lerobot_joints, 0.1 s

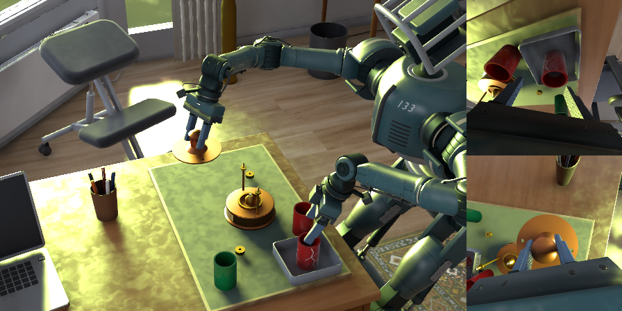R joints 91 33 -73 77 -101 86 20, 616 -170 946, 36 15 -92, 38 -93 0, 41. L joints 119 55 -119 128 -98 60 47, 424 171 864, 35 -18 -92, 47 88 1, 82. Torso joints 261. Base. Camera 1007 1242 1973, -27 -76 -59, -94 34 0
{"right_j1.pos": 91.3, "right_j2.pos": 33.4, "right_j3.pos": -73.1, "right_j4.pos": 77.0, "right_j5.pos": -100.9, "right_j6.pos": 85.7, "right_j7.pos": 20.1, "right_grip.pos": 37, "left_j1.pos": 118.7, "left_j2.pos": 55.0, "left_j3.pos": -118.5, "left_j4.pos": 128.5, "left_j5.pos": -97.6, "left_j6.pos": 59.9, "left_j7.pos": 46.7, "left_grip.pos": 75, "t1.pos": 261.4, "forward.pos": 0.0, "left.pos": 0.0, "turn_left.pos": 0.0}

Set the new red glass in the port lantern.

{"right_j1.pos": 91.4, "right_j2.pos": 33.4, "right_j3.pos": -73.1, "right_j4.pos": 77.1, "right_j5.pos": -100.9, "right_j6.pos": 85.8, "right_j7.pos": 20.2, "right_grip.pos": 23, "left_j1.pos": 118.6, "left_j2.pos": 51.2, "left_j3.pos": -117.8, "left_j4.pos": 128.7, "left_j5.pos": -94.3, "left_j6.pos": 58.1, "left_j7.pos": 41.1, "left_grip.pos": 75, "t1.pos": 261.5, "forward.pos": -0.1, "left.pos": 0.0, "turn_left.pos": 0.0}
